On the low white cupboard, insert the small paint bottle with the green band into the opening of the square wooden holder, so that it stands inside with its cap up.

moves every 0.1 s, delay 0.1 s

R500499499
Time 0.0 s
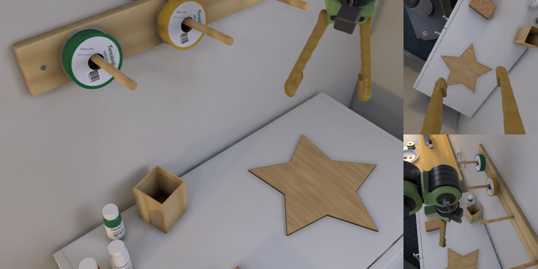C544 R547604379499600500401499510096e622505260

R499496499
R499490499e492493515
R500481498e492484515
R500474498e492479514
R500474498e492480514
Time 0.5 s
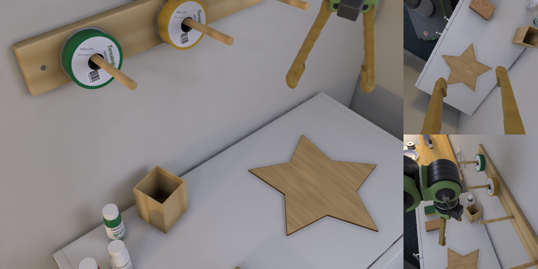C544 R548597379499600499401499510096e622499260

R499476499e492480515
R499478499e491480515
R499480499e491480516
R500486498e491482517
hold
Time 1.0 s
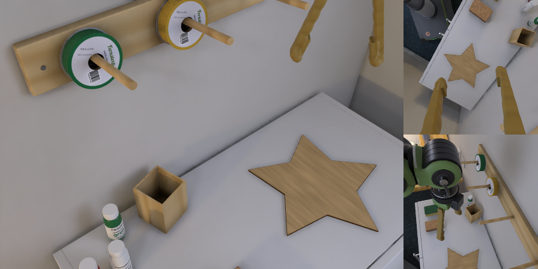C544 R547587379499600499401499510096e622488260

hold
hold
hold
hold
R499507500501499500460
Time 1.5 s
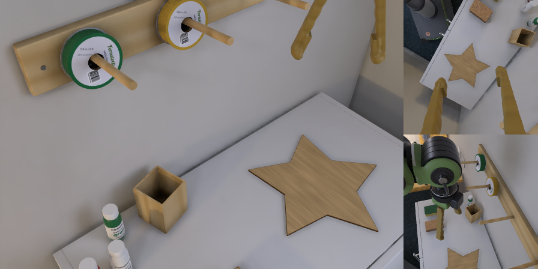C544 R547587379499600499401499510096e622488260

R498517501502498500500
R495529503503497501500
R494537504505496502500
R493545507507494502500
R491548509508493502500
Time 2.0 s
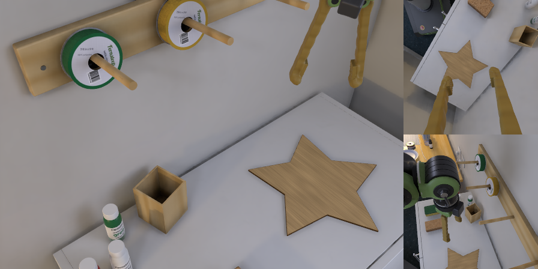C544 R546601381497600505400497505068e620488263

R487550512509492502500
R486549513509491503500
R482547513510490503500
R477545513511490503500
R469540509512490503500
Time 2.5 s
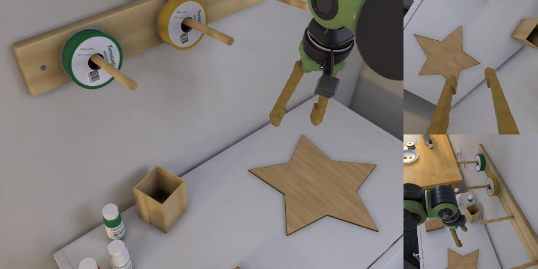C544 R538627388491597520401493488056e613490273

R463535504512489503500
R457525494511489503500
R452516485511489504500
R451508478511489504500
R451504474511489504500
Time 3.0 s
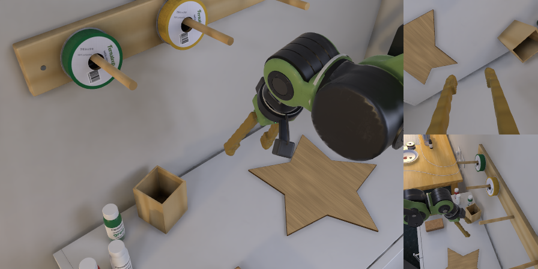C544 R514642385479590539406492466056e599494282

R452501472511489503500
R453499470511489503500
R454498469510490504500
R454499469509490504500
R454500469509491503500
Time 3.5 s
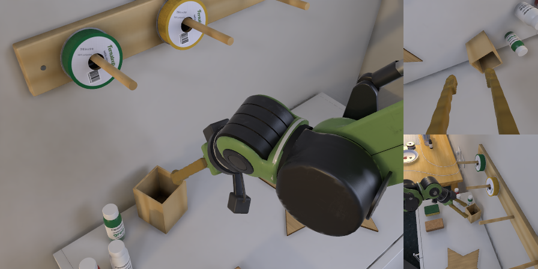C544 R490642370466579550414496448056e590496278

R453502470508492503500
R454505474507493502500
R457507479506493502500
R464510486504495502500
R472511492502497501500
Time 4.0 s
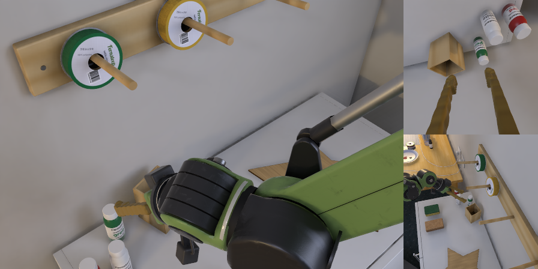C544 R470645358457572555421500439056e579500277

R480511498
R488508501
R495504502500499501500
hold
hold
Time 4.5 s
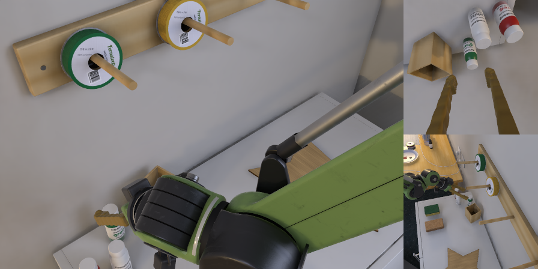C544 R462649358455570555422500437056e570504280

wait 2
R500499498
hold
R499499498
R499499498
hold
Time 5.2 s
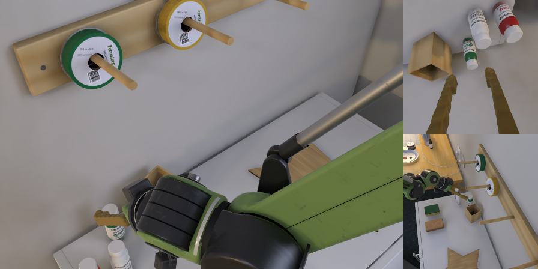C544 R462649358455570555422500437056e570504280

hold
R496507501
R491516505
R487522510
R486522512
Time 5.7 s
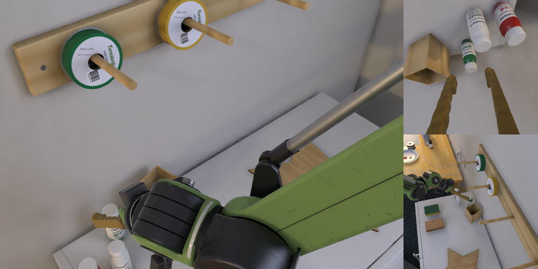C544 R460654360455570555422500437056e567507281

R487519512
R489516511500500500478
R494510508
R496507504
R498503501
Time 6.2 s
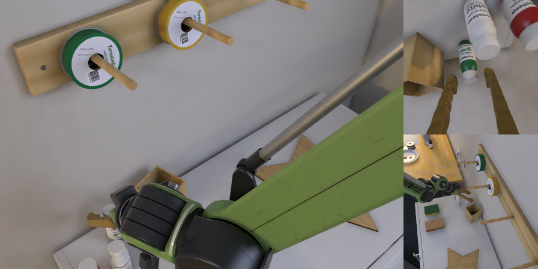C544 R454662366455570555422500437050e558514287

hold
hold
R500499499500500499481
hold
hold
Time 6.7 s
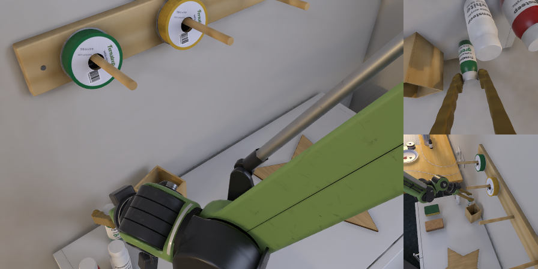C544 R454663366456571555422500437026e557515288

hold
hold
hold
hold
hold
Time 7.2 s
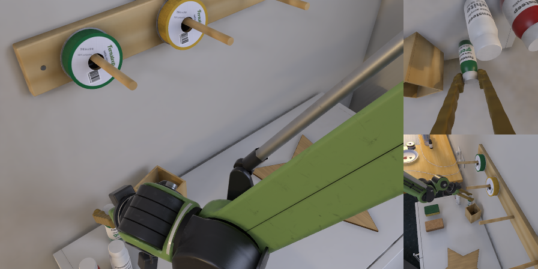C544 R454663366456571555422500437025e557515288

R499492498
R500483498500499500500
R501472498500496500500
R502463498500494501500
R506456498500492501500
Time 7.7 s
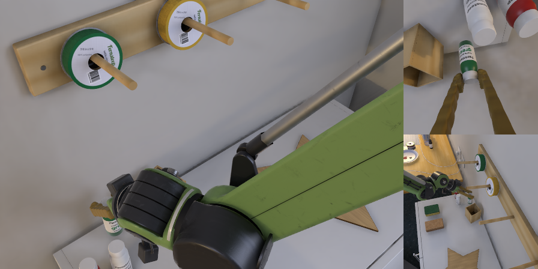C544 R454652366453571553425500434026e565509285

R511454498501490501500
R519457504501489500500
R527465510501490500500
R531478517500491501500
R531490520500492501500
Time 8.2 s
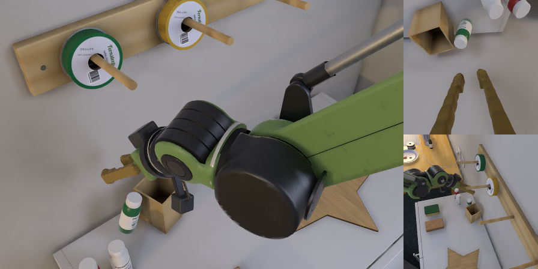C544 R464634369446571545437500422023e582499280

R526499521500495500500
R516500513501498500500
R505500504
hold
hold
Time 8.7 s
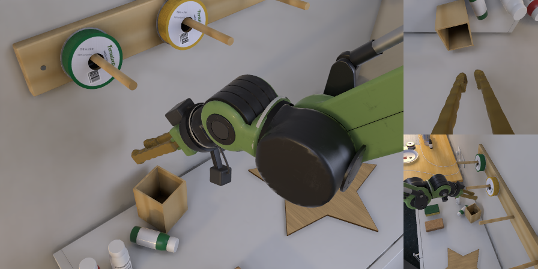C544 R473633376442570541442500418015e589497282

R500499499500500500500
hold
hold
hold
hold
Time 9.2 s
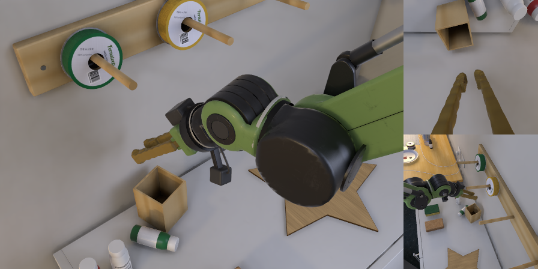C544 R473633376442570541442500418015e589497283

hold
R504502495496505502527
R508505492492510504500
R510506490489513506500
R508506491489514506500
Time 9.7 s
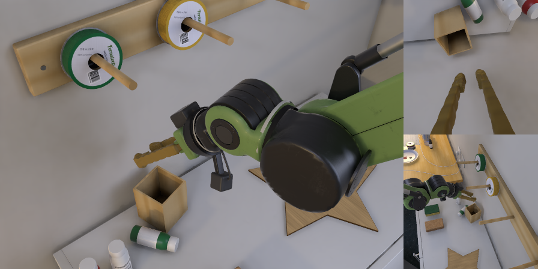C544 R475635374443571541433489426029e590497282

R508505492489514505500
R507504492489513505500
R507504493488513506500
R507505493488514506500
R506504493489514505500
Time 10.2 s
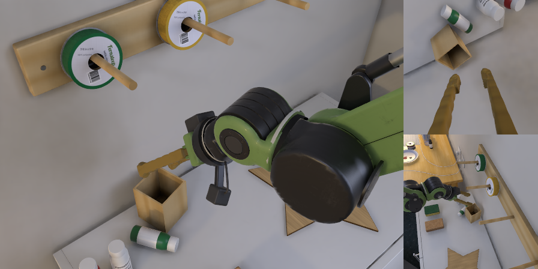C544 R479638371445574539421470447042e591496281

R506504493489514505500
R506504493488514506500
R506504494488514506500
R505504494489513506500
R505504493489513505500
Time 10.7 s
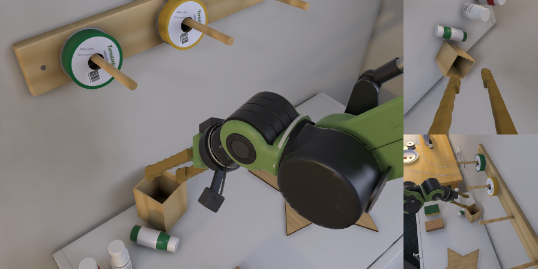C544 R482640368447576537415453476042e591496281

R505504493489514505500
R505503494489514506500
R504504494488514506500
R504504495488513506500
R504504494489513505500
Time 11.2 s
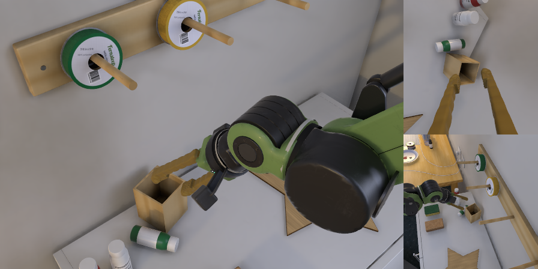C544 R485642366448579534418443508042e592496281

R505504494489514505500
R504504494489514506500
R504504494489514506500
R504504494488513506500
R504504494488513505500
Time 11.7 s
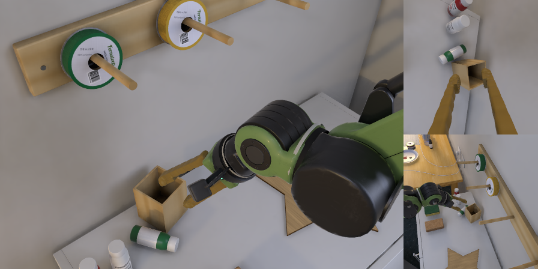C544 R488645363448580531430440539042e592496281

R504505495489514505500
R504505495489514506500
R504505494489514506500
R504505495488514506500
R503505494488513505500
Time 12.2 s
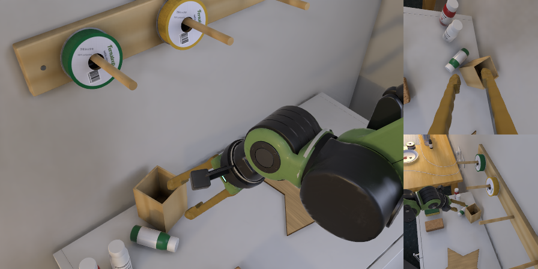C544 R490648361447580527450445567042e592496282

R503505495489513505500
R503506495489514506500
R503506495489514506500
R503506495489513506500
R502507495489513505500
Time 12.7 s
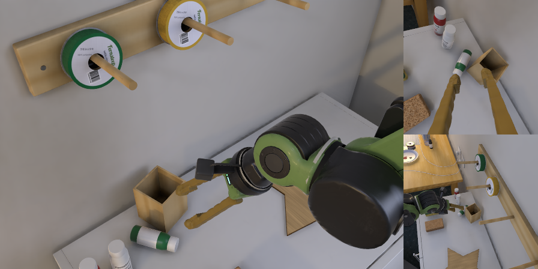C544 R492651359445580523474457586042e591497284

R502507495488514505500
R502507495488514505500
R503508495489513506500
R502509495489514506500
R501510496489514506500
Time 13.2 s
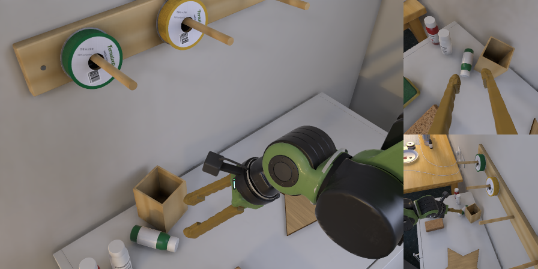C544 R493655357442579521500475597042e589498287

R501510495488513505500
R500511496488513505500
R499512496489513505500
R498513497492510504500
R498512498495507503500
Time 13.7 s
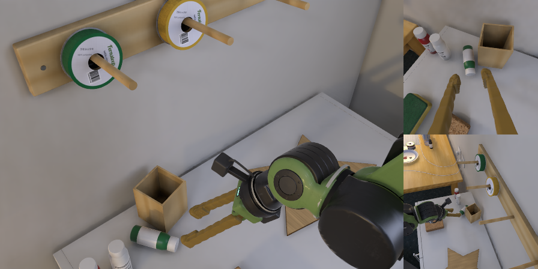C544 R493662355439577519525496597042e585502292

R498507499
hold
hold
hold
R495505501
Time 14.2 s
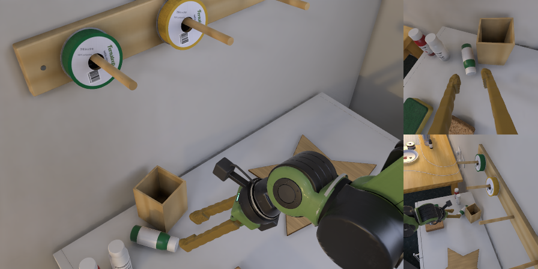C544 R493664355438576519529500596042e581504294

R490512502500499500500
R486519504
R486520504500498499500
R486520503
R488518502
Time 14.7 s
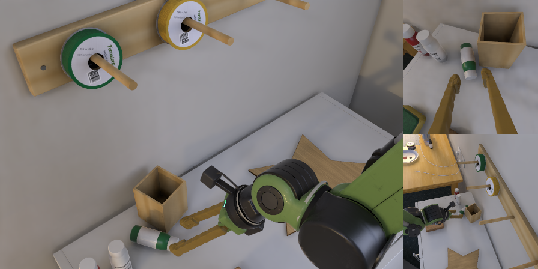C544 R486673357438577518527500596042e573511301

R491514502
R493512501
R495508501
R496505500
R498502499
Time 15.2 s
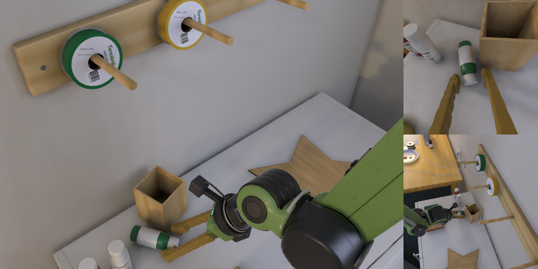C544 R483679358438577518527500596042e568516305

hold
hold
R500499499500500500473
hold
hold
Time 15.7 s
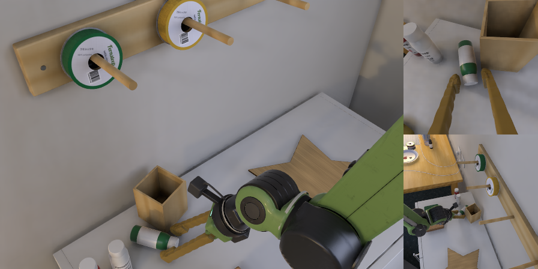C544 R483679358438577518527500596042e567516305

hold
hold
hold
hold
hold
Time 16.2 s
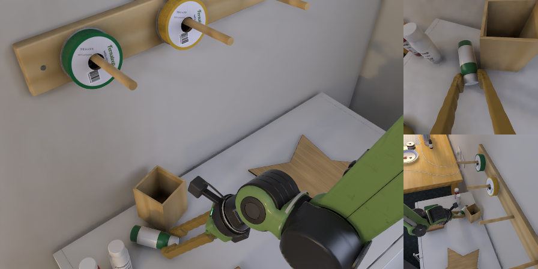C544 R483679358438577518527500596025e567516305

hold
hold
R500494499501499500500
R500487498502497499500
R501481496504495498500
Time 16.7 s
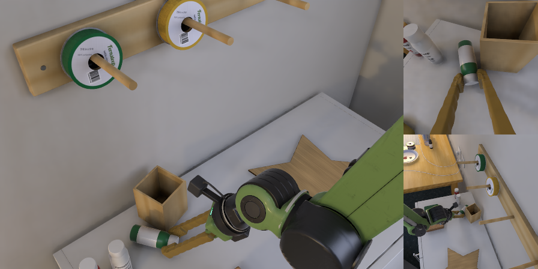C544 R483677358439577517525498597025e569515304

R502478496506493498500
R504476496509491497500
R505474496511489495500
R506474497512487495500
R506473498513486495500
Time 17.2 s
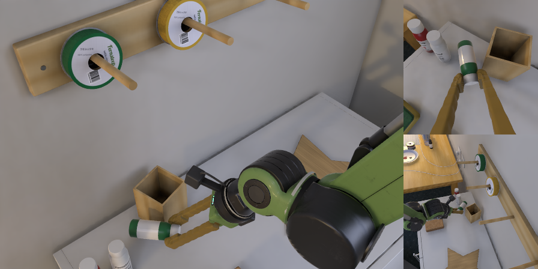C544 R485665357441579519507482598025e578505294

R506475501513487495500
R505476501513487494500
R503479503512487494500
R500482504512487494500
R497484504513487495500
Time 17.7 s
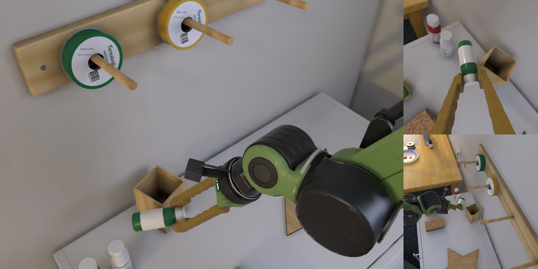C544 R487654358444580522483463591025e586500287

R496486504513486495500
R496488504513486495500
R494490505512487494500
R494490504512487494500
R494490504512487494500
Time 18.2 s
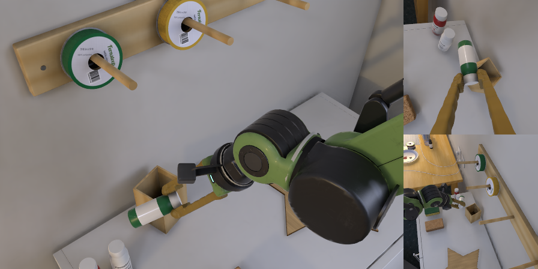C544 R485648361446580527458447574025e589497283

R494492504513487495500
R494492504513487495500
R495493504513487495500
R496493503512486494500
R496493503512486494500
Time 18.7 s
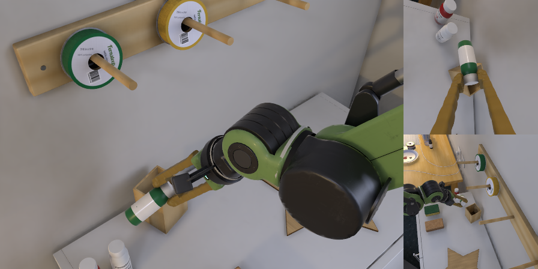C544 R483645364447578532437438548025e590497282

R496492503512487494500
R496492503513487494500
R497492502513487494500
R497492502512487495500
R497491502512487495500
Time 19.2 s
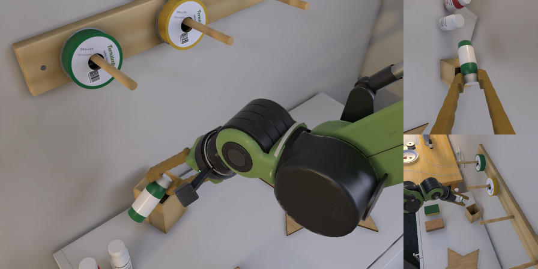C544 R481641366447577537423439516025e590496280

R497491503512486494500
R498492502513486494500
R498493503513487494500
R498493503512487494500
R497492504512487494500
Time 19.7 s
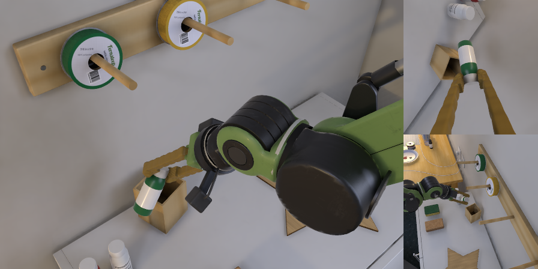C544 R479637368445573541417449480025e592496279

R498492505512487494500
R497492505513487494500
R496493505513486494500
R497493506512486495500
R497494507512487495500
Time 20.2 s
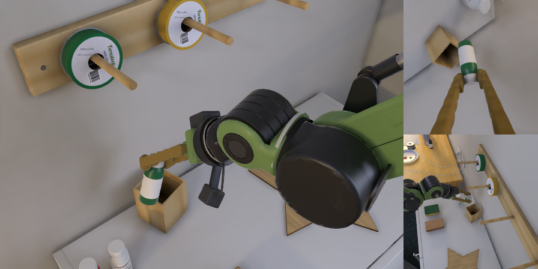C544 R478634371443570543420464452025e592495279

R497495507512487494500
R496496507513487494500
R497497507513487494500
R497498507512487494500
R497500506511488495500
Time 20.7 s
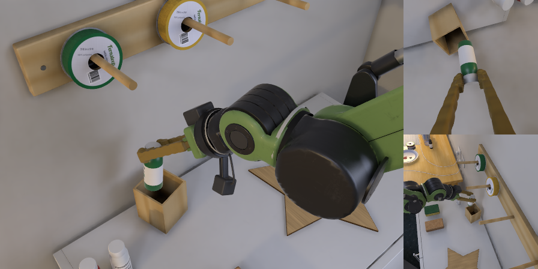C544 R477632376439566544432485429025e592496281

R497501507510489495500
R498502506507492496500
R498502506505495498500
R498503504503497499500
R498504503
